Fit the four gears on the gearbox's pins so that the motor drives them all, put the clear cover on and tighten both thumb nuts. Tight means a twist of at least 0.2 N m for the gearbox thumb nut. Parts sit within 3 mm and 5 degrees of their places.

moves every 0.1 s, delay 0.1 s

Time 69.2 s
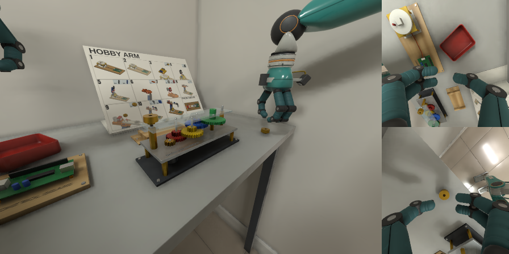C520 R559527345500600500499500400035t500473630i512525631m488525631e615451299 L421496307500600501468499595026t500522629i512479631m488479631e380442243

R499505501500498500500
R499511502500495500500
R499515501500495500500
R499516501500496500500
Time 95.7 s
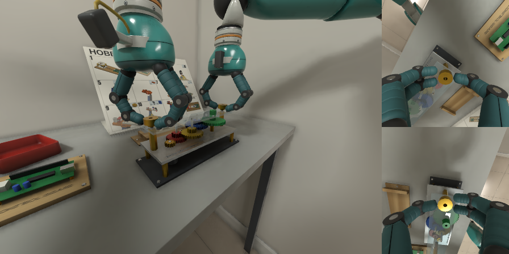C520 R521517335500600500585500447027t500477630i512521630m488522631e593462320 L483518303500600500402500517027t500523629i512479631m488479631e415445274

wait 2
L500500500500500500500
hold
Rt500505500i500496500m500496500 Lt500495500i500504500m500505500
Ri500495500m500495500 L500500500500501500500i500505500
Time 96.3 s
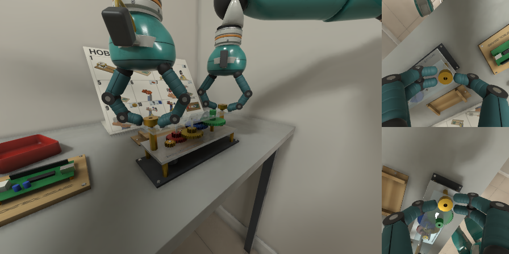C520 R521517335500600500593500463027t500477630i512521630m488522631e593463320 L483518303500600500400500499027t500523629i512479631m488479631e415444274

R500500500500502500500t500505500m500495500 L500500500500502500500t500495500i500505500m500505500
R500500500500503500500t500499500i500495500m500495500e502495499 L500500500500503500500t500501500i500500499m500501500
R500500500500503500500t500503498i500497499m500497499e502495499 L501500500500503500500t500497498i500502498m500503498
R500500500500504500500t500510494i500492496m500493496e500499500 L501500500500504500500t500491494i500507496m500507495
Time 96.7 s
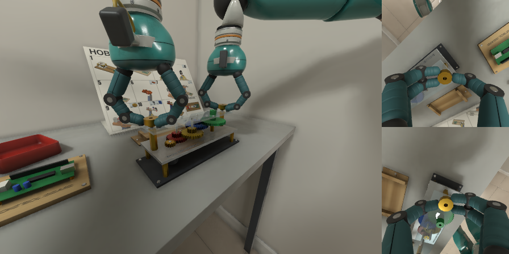C520 R521517335500600500592500461019t500481630i512517631m488516631e594462320 L483518303500600500400500502019t500519630i512483630m488483631e415444274

R500500500500508500500t500512493i500492495m500493495 L500501500500508500500t500485490i500512494m500512493
R500500500500525500500t500506496i500495497m500497498 L500500500500526500500t500485491
R501499500500543500500i500495497m500497498 L501500500500544500500t500485492i500512495m500511495
R501499499500552500500t500506497 L501499500500551500500t500487494i500511496m500511496
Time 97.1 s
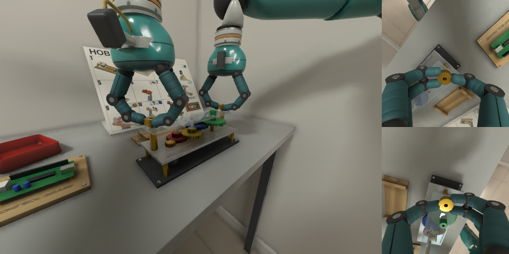C520 R521518335500600500583500444015t500483628i512516630m488514629e593462320 L483518303500600500402500522014t500517627i512485628m488486629e415445274

R501499499500553500500 L501499500500552500500t500488494i500510496m500510496
R501499499500553500500t500508496i500494497e499497500 L501500500500553500500t500489494i500509496m500509496
R501500499500554500500t500508495m500496498 L501500499500554500500t500490495i500507497m500508497e500504501
R500499498500553500500t500511495i500491497m500493498 L501500499500553500500t500492496i500506497m500506497
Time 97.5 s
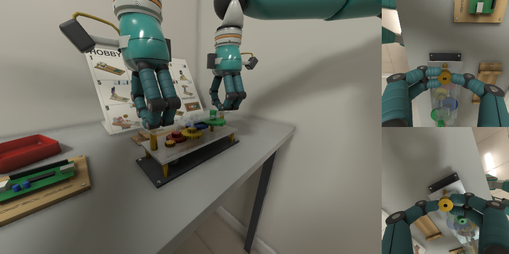C520 R521518335500600500518500402015t500482628i512516629m488514629e593462320 L483518303500600500446500584014t500517628i512486629m488486629e414449275

R500499498500553500500 L501500499500553500500t500493497i500506498m500506498
R500500498500553500500i500492497m500494498 L500500499500553499500i500505498m500505498
R500500498500554500500t500510496i500493497m500495498e499496500 L500500499500554500500t500494497
R500500498500553500500t500509496i500494497m500496498 L500501499500553500500
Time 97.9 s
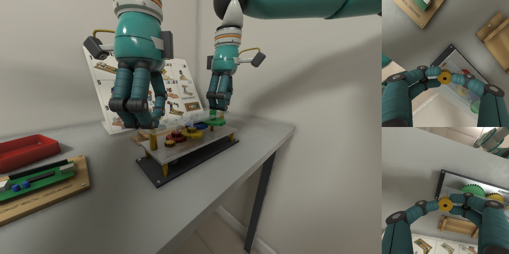C520 R521518335500600500441500419014t500482629i512515630m488513629e593461320 L483518303501600500524500597014t500517629i512485630m488486630e413451275

R500500497500553500500t500508497i500495498m500497499 L500501500500553500500t500494497i500504498m500504498e499502500
R500500497500553500500t500507497m500498499 L500500500500553500500t500495497
R499500497500553500500i500496498 L500500500500553500500
R499500497500553500500t500506497 L500501500500553499500
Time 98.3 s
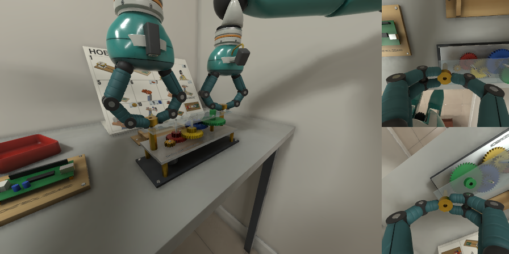C520 R521517335500600500401500487015t500482629i512515630m488513630e593460320 L483518303500600500587500549015t500517629i512485630m488485630e414453275

R499500498500553500500m500498499 L500501500500553499500
R499500498500554501500i500496498e501496499 L499500500500553500500
R498500498500553501500 L500500500500553500500t500493497i500505498m500505498
R498500498500553500500m500497499 L500501500500553499500t500492497i500506498m500506498
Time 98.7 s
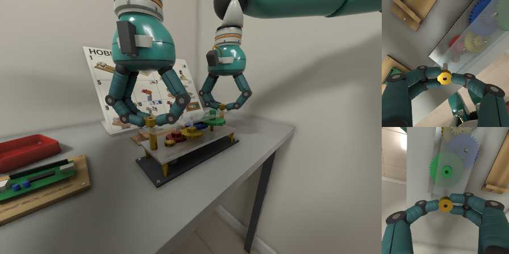C520 R521517335500600500423500563015t500482629i512515630m488514630e594460319 L483518303500600500596500472015t500518629i512485629m488486630e413456276

R498500498500553500500 L500501500500553499500e499502500
R498500499500553500500 L500500501500553500500
R498500499500553500500e500496500 L500500501500553500500
R498500499500553500500m500496498 L500501501500553499500
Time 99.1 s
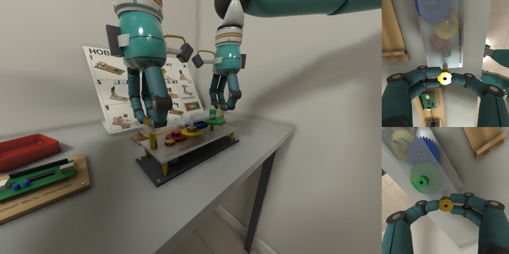C520 R521517335500600500492500600015t500482629i512515630m488514630e594459320 L483518303500600500546500411015t500518629i512486630m488486630e413457276

R498500500500553500500 L500501501500553499500t500493497i500505498m500505498
R498501500500554500500 L500501501500553500500
R498501500500554500500 L500501501500554500500t500494497i500504498
R499501500501553500500e499496500 L500501501499554500500m500504498
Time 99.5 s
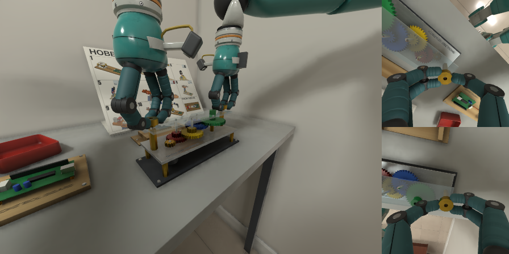C520 R521517335500600499567500574015t500483629i512516630m488514630e593459319 L483518303500600501468501405015t500518629i512486630m488486630e412459276

R499500500501549500500 L501501501499549500500
R499500500500531500500 L501501500500530500500m500504499
R500500500500511500500i500494497 L500501500500511500500
hold
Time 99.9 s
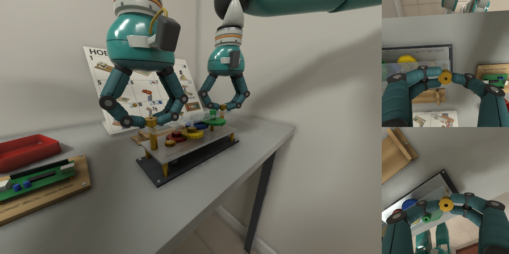C520 R521518335500600500599500517015t500483629i512516630m488514630e593458319 L483518303500600500416500445015t500518629i512486629m488486630e413460276

hold
R500500500500499500500t500503499i500496498m500498499 L501501501500498500500t500495498i500503499m500503499
R500500500500498500500t500501500i500499500m500499500 L501501501500497500500t500498500i500501500m500501500
R500500500500496500500t500499500i500501500m500501500 L500501500500496500500t500501500i500499500m500499500
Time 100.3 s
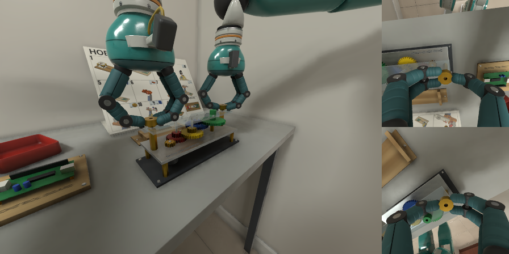C520 R521518335500600500599500516015t500483629i512516630m488514630e594458319 L483518303500600500416500446015t500518629i512486629m488486630e413460276

R500501500500491500500t500498500i500502500m500502500 L500501500500491500500t500502500i500498500m500498500
R500501500500474500500t500497500i500503500m500503500 L500501500500474500500t500503500i500496500m500496500e501495500
R500500500500457500500t500496500i500504500m500505500 L500501500500456500500t500504500i500495500m500495500
R500500500500448500500m500504500 L500499500500448500500t500504500
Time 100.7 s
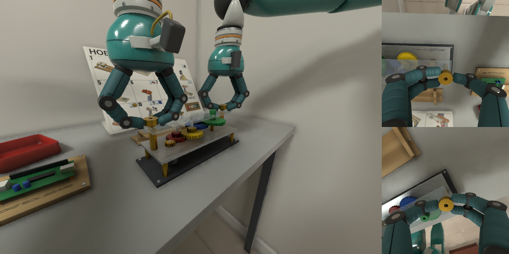C520 R521518335500600500593500536020t500480629i512518631m488516630e594458319 L483518303500600500428500431020t500521630i512484630m488484630e413460276

R500500501499447500500 L500500500500447500500t500502500m500497500
R501502499499446499500m500502500e498500501 L500500500500447501500t500499500i500498500m500498500
R501503499500446500500 L500500500500447501500t500499500i500498501m500498500
R500501499500447500500 L500500500500447500500
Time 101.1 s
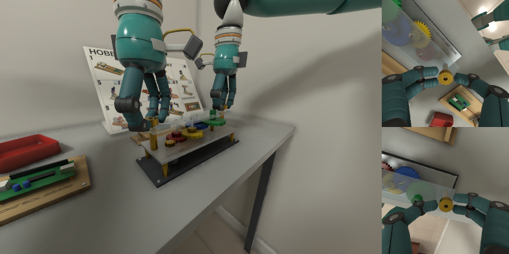C520 R521517335500600499540501592025t500478629i512521631m488520630e593459319 L483518303500600500499500400027t500524630i512480630m488480630e413458276

R500500500500447500500 L500500500500446500500e499495499
R500500500500446500500 L500500500500447500500
R500500501500446500500 L500499500500447500500
R500500500500446500500m500501500e500498500 L500500500500446500500
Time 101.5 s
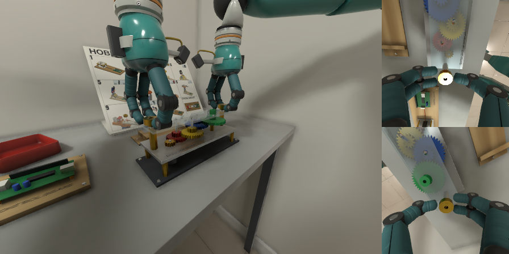C520 R521517335500600499461501592027t500477629i512521631m488521630e593459320 L483518303500600500572500430027t500523630i512479631m488479630e413457276

R500500500500447500500 L500500500500447501500
R500500500500447500500 L500500500500447501500
R500500500500446500500 L501500500500446500500
R500500500500447500500 L500500500500447500500e501491499
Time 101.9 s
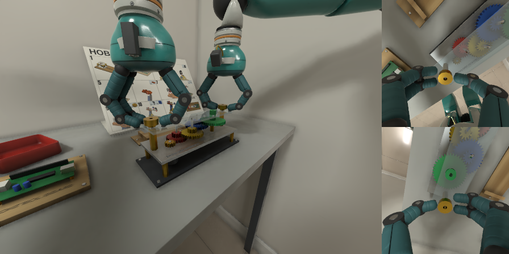C520 R521518335500600500406500535027t500477629i512521631m488522630e593460320 L483518303500600500600500504027t500523630i512479631m488479630e413455276

R500500500500447500500 L500500500500447501500
R500500500500447500500 L500500500500447501500
R500500500500446500500 L500500500500447500500
R501501499499446500500 L500500500500447500500
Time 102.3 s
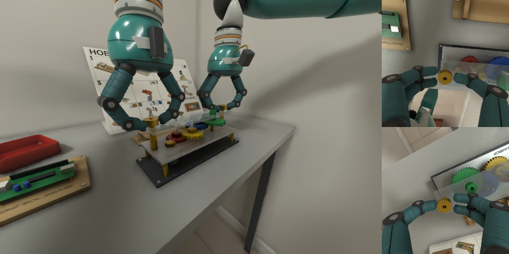C520 R521518335500600501410500456027t500477629i512521631m488522630e593461320 L483518303500600500566500575027t500523630i512479631m488479630e414452275

R501502499500446500500e499500500 L500500500500447501500
R500502500500447500500 L500500500500447501500
R501502499500447499500m500501501 L500500500500447500500
R501502499501446499500 L500500500500447500500
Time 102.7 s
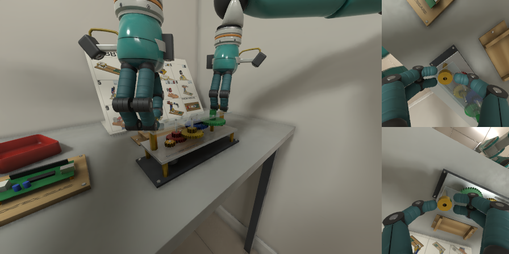C520 R521517335500600500480500402027t500477629i512522631m488521630e593462320 L483518303500600500481500598027t500523630i512479631m488479630e414450275

R500500500501446500500e499498500 L500500500500447500500
R500500500500447500500 L500500500500447501500
R500500500500447500500 L499500500500447501500e503489499
R500500500500446500500 L500500500500446500500
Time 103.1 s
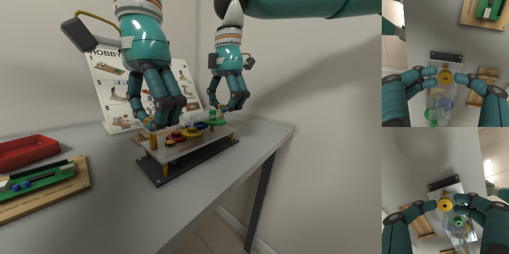C520 R521518335500600500549500413028t500477629i512522631m488522631e593461320 L483518303500600500422500562027t500523630i512479631m488479630e414448275

R500500500500450500500 L500500500500450500500
R500500500500469500500 L500500500500470500500
L500500500500489500500
L500500500500498500500
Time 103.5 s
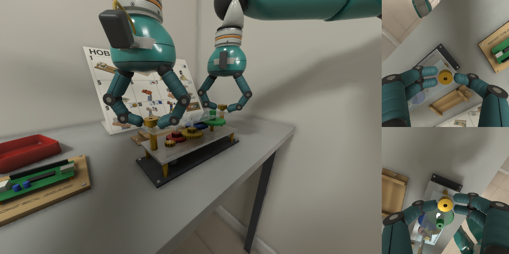C520 R521518335500600500593500463028t500477629i512522631m488522631e594462320 L483518303500600500400500501027t500523630i512479631m488479630e415444274

hold
Rt500504500i500496500m500496500 Lt500495500i500504500m500504500
R500500500500501500500t500505500i500495500m500495500 L500500500500502500500t500494500i500505500m500505500
R500500500500502500500t500505500i500495500m500495500 Li500505500
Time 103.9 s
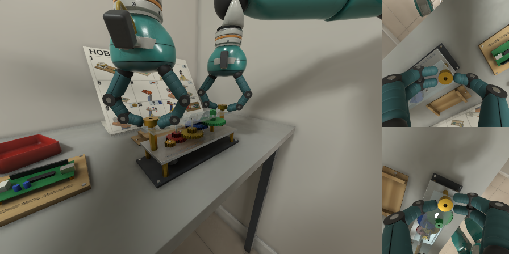C520 R521518335500600500593500464024t500479629i512520631m488520631e594462320 L483518303500600500400500499024t500521630i512480631m488480630e415444274

R500500500500503500500t500499500i500495500m500495500 L500500500500502500500t500501500i500504500m500505500
R500500500500503500500t500502498i500498499m500498499 L501500500500503500500t500498498i500502499m500502499
R500500500500504500500t500509494i500493496m500493496 L501500500500504500500t500491494i500507496m500506496
R500500500500508500500t500514492i500490494m500491494 L500500500500508500500t500484490i500511493m500510493
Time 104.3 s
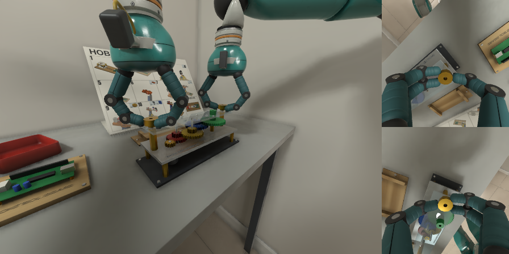C520 R521518335500600500591500460018t500481629i512516631m488515630e594462320 L483518303500600500400500503018t500519629i512484630m488485630e415445274

R500500500500525500500t500512494i500491495 L500500500500526500500t500486491m500509495
R500500500500543500500t500511495i500490496m500493497 L501499500500544500500t500486493i500511495m500510496
R501499499500552500500t500508497i500492497m500495499e499497500 L501499500500552500500t500488494i500510496m500509497
R501499499500554500500 L501499500500553499500t500489494
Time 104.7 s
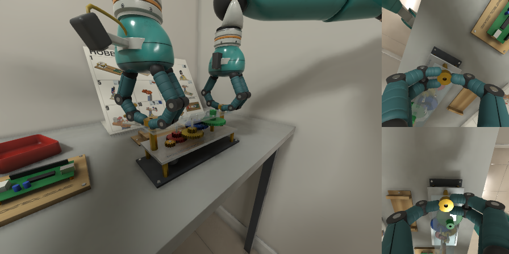C520 R521518335500600500563500423014t500483628i512515630m488513629e593463320 L483518303500600500412500548014t500517628i512486629m488486629e415447274

R501500499500553500500t500509496m500494498 L501499499500553500500t500490495i500509496m500507497
R501500499500553500500t500509495e500497500 L501499499500553500500t500491496i500508497e500502500
R500500498500554500500t500508496i500493497m500495498 L501500499500553500500t500492496i500507497m500506498
R500500498500554500500t500507496i500494497m500496498 L500500499500554500500t500493496i500506497m500505498
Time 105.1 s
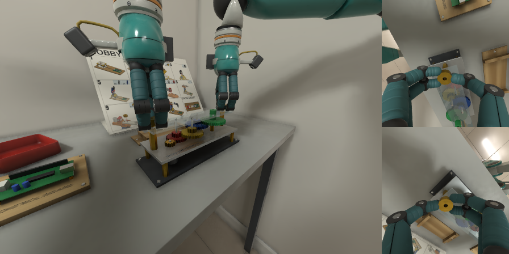C520 R521518335500600500488500401014t500483629i512515630m488513629e593461320 L483518303500600500474500597014t500517629i512485630m488486629e414449275

R500500498500553500500t500507497i500495498m500497499 L500500499500554500500t500494497i500505498m500504499
R500500498500553500500t500506497e499497500 L500500499500553499500
R500500498500553500500i500496498m500498499 L500500499500553499500
R500501497500554500500 L500500500500553500500t500495497m500504498
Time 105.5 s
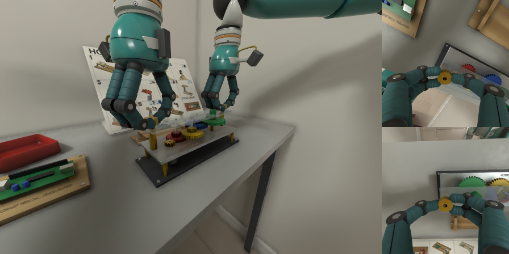C520 R521517335501600500420501441015t500482629i512515630m488513630e593461320 L483518303500600500552500585015t500517629i512485630m488486630e413452275

R500501497500554500500t500506497 L500500500500554500500i500504498
R499500498500553500500e500497500 L500500500500554500500t500495498m500503498e499502500
R499500498500553500500 L500500500500553499500
R499500498500554501500 L500500500500553499500
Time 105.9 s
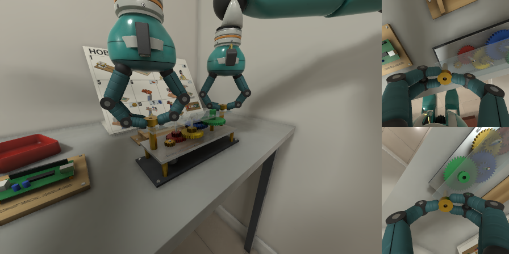C520 R521518335501600500402501517015t500482629i512515630m488514630e593460320 L483518303500600499598500521015t500518629i512485630m488485630e413454276

R498501498500554501500 L499500500500553499500
R498501498500553500500e500497500 L500500500500553500500
R498500498500553500500 L500500501500553500500
R498500498500553500500t500506497m500496498 L500500501500554499500t500493497i500506498m500505498e500502500
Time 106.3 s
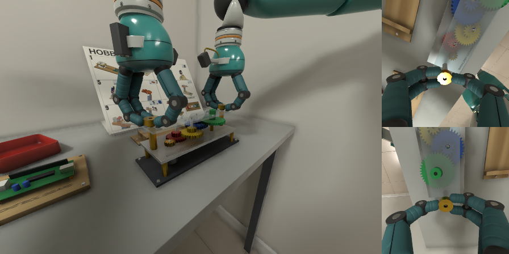C520 R521518335500600500454500589015t500482629i512515630m488514630e593459319 L483518303499600500577500436015t500518629i512485630m488485630e413457276

R498500499500553500500i500495498 L500500501500554499500
R498500499500553500500 L500501501500553500500
R498500499500554500500 L500501501500553500500
R498500500500554500500 L500500501500553499500
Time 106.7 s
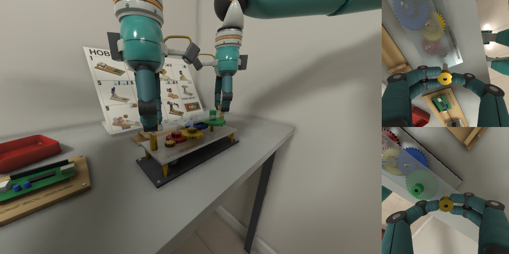C520 R521518335500600500533500594015t500483629i512516630m488514630e594459319 L483519303499600500507500400015t500518629i512486630m488486629e413459276

R498501500500553500500e500496500 L500500501500553499500
R498500500501553500500 L500501501500553500500
R500500500500498500500 L500500500500498500500t500494497i500504498m500504499
hold
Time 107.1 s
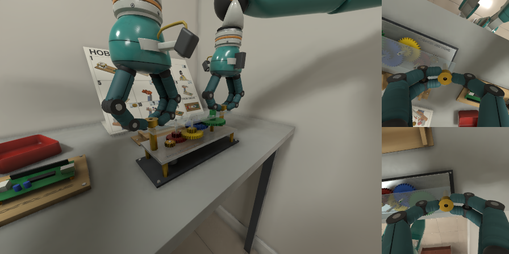C520 R521518335500600500580500560015t500483629i512516631m488514630e593458319 L483519303500600500450500414015t500518629i512486630m488486630e412460276

hold
hold
hold
R500500500500498499500t500505498 L500500501500498500500
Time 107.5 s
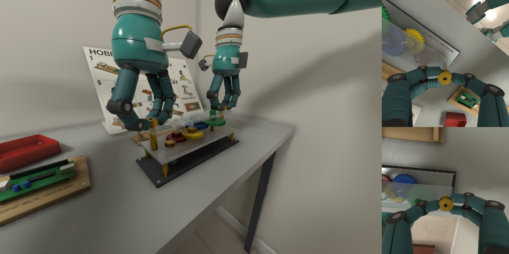C520 R521518335499600499566501575015t500483629i512516631m488514630e594458319 L483518303500600500469500405015t500518629i512486630m488486630e412460276

R500500500500497499500t500502499i500497499m500498499 L500500501500497500500t500497499i500502499m500502499
R500501500501496500500t500499500i500501500m500501500 L500500500500496500500t500501500i500499500m500499500
R500501500501494500500t500498500i500502500m500502500 L500500500500492500500t500502500i500498500m500498500
R500502499501491499500t500497500i500503500m500503500 L500501500500474500500t500503500i500497500m500497500
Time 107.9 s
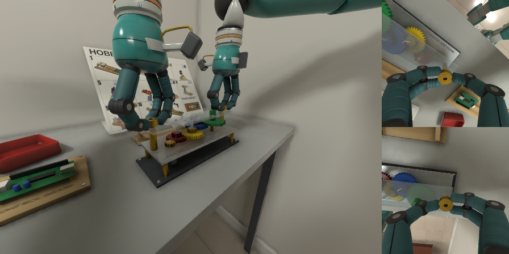C520 R521518335499600499563501578016t500482629i512516631m488515630e594459319 L483518303500600500474500403017t500519630i512485630m488485630e412460276

R500503499502485499500t500496500i500504500m500504500 L500501500500456500500t500504500i500496500m500496500
R500503499501469499500t500495500i500504499m500505500 L500500500500447500500t500504500i500494500m500495500
R500503499501454499500t500494501i500503500 L500500500500446500500t500502500e501494500
R500501500501447500500i500502500 L500500500500445500500i500497500
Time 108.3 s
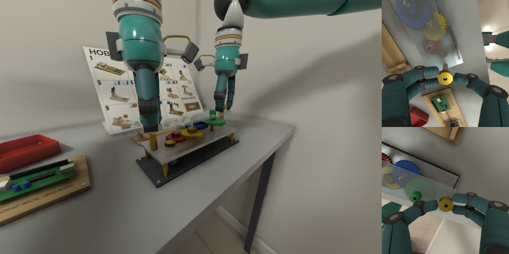C520 R521518335501600500531500595024t500478629i512520630m488519630e594459319 L483519303500600500539500408026t500523630i512480630m488480630e412460276

R501501500500446500500m500502501 L500500500500445501500t500499500i500499500
R500501500500447500500e502498499 L500500500500446501500
R500501500500450500500 L500500500500446500500
R500501500500469500500t500500501i500501501 L500500500500446500500
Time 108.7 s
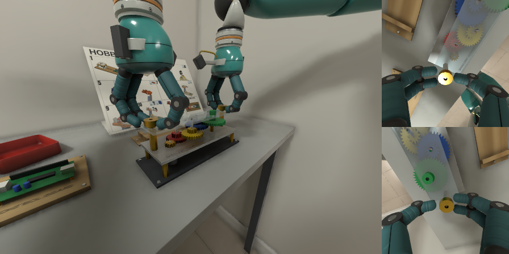C520 R521518335500600501453499588029t500475629i512521630m488521631e594460319 L483519303499600500594501466027t500523630i512478630m488479630e413457276

R499501499500489500500t500501501 L500501500500445500500
R498501499 L500500500500445500500
Rt500501501 L499500500500446500500
Rm500501500 L499500500500446501500
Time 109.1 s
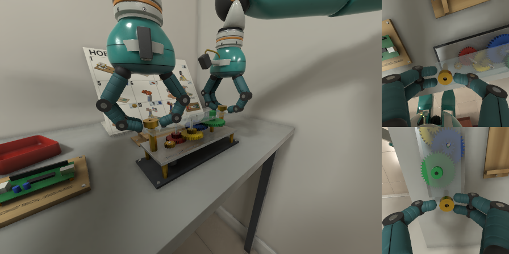C520 R521518335500600501438499578028t500476630i512522630m488521631e594460319 L483519303500600500588500547027t500523630i512478630m488479630e413457275

Rt500501500 L500500500500446501500e502492500
Rt500501500i500500501 L500500500500445500500
L499500500500445500500
Rt500501500 L499500500500446500500
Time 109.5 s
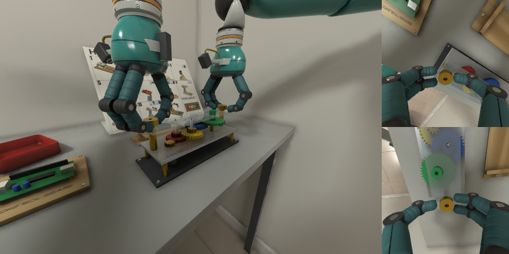C520 R521518335500600501438499578027t500477629i512522630m488521631e594460319 L483519303500600500515500599027t500523630i512478630m488479630e413453275

L500500500500446501500
L500500500500445501500
L500500500500445500500
Rt500500501 L500500500500445500500
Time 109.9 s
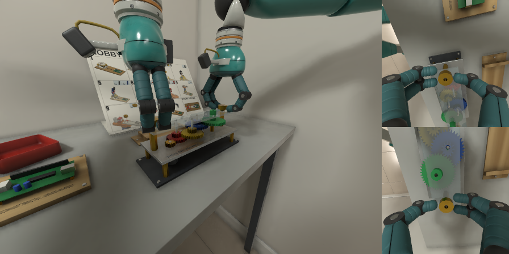C520 R521518335500600501438499578026t500478629i512521630m488521631e594460319 L483519303500600500446500584027t500523630i512478630m488479630e414452275

L500500500500446500500e502491499
Rm500501500 L500501500500446500500
L499500500500449501500
Rm500499500 L499500500500469500500
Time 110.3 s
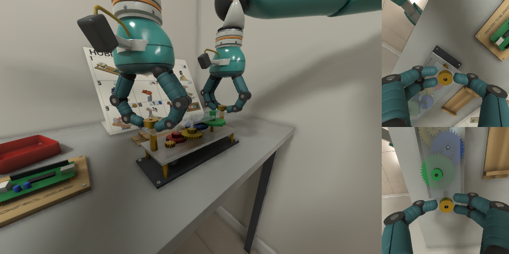C520 R521518335500600501438499578026t500478630i512521631m488522631e594460319 L483519303500600500402500518027t500522630i512478630m488479630e414449275

Ri500501501m500499500 L500500501500489500500
Rt500499500
hold
Rt500504500i500496500m500496500 Lt500496500i500504500m500504500
R500502500500502500500i500495500m500495500 L500500500500502500500t500495500i500505500m500505500
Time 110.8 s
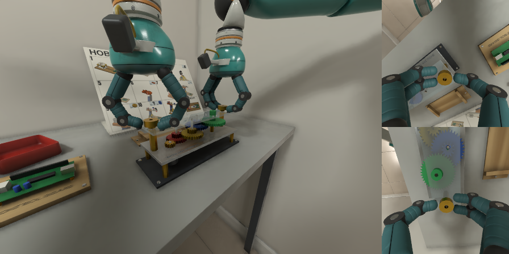C520 R521518335500600501438499578026t500478629i512521631m488521630e594460319 L483519303500600500400500499027t500522630i512478630m488479630e414448275

R500502500500503500500t500504500m500495500 Li500505500
R501501500500503500500t500503500i500495500m500495500 L500500500500502500500t500497500i500505500m500505500
R501501500500503500500t500498500i500495500m500501500 L501500500500503500500t500502500i500505500m500505500
R500501500500504500500t500498500i500500501m500499500 L501500500500504500500i500502500m500499500
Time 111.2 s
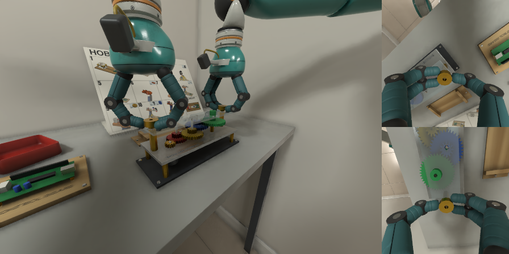C520 R521518335500600501439499580018t500482629i512516630m488517631e594460319 L483519303500600500400500502018t500518630i512483631m488483630e414448275

R500502500500506500500t500505497i500496498m500495498 L500500500500506500500t500494496i500504497m500504497
R501501500500510500500t500512494i500491495m500489495 L499500500500509500500t500486492i500509495m500509495
R501501500500513500500t500517490i500487492m500485492 L500500500500514500500t500482489i500513493m500513493
R501501500500515500500t500515491 L500500500500530500500i500513493
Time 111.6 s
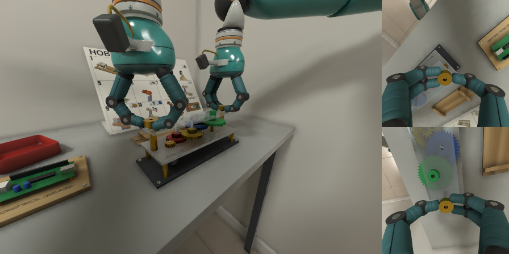C520 R521519335500600501449499586014t500483628i512514630m488515630e594460319 L483519303500600500401500514014t500517628i512485630m488485630e414449275

R500500500500514500500t500516491i500486493m500485493 L501499500500546499500t500484490i500514492m500514493
R500500500500509500500t500515492 L501499500500553499500t500484491i500514493
L501499500500555500500
Rt500515491i500487494m500486493 L500500499500555500500e501503501
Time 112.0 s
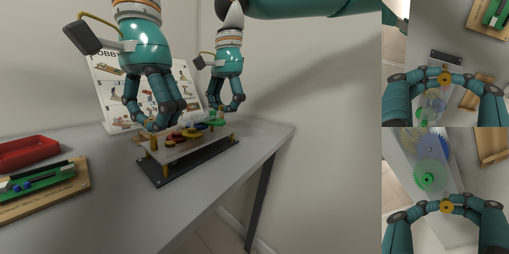C520 R521519335500600501463499593013t500484628i512513629m488515630e594460319 L483519303501600500425501566013t500517628i512486630m488486629e413451275

L500500499500555500500
L500500499500555500500
L500500499500555500500
L500500499500555500500
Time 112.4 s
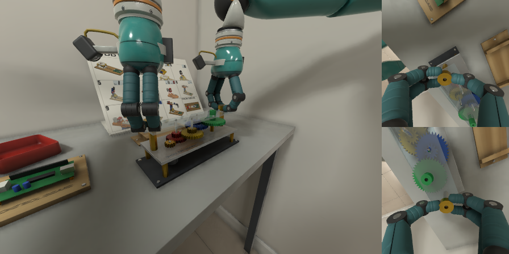C520 R521518335500600501464499593013t500484628i512513629m488514630e594460319 L483519303500600500499500600013t500517629i512486630m488486630e413453275

L500500499500555500500
L500500499500555500500e499502500
L499500499500555500500
L499500499500555500500
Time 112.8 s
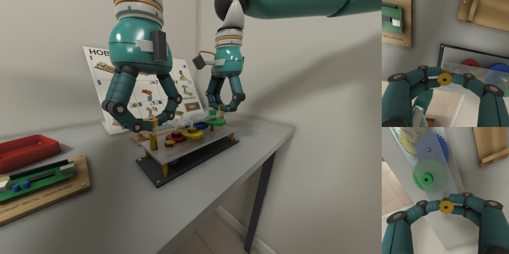C520 R521518335500600501464499593013t500484628i512513629m488514630e594460319 L483519303500600500580500560013t500517629i512486630m488486630e413456276

L499500499500555500500
L499500499500555500500
L499500500499555500500
L499500500499555500500e498500499
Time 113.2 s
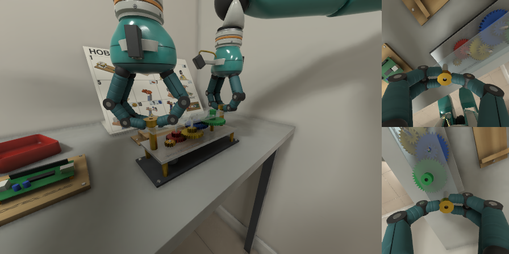C520 R521518335500600501464499593013t500484628i512513629m488514630e594460319 L483519303500600500600500492013t500517629i512486630m488486630e413457276

L499500500500551499500
L499500500500532500500
L499500500500511500500
hold
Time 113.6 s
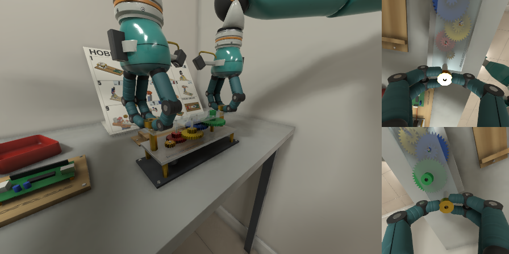C520 R521518335500600501464499593013t500484628i512513630m488515630e594460319 L483519303500600500572500431013t500517629i512486630m488487630e413458276

hold
L499500500500504500500
L499500500500510500500
L499500500500516500500
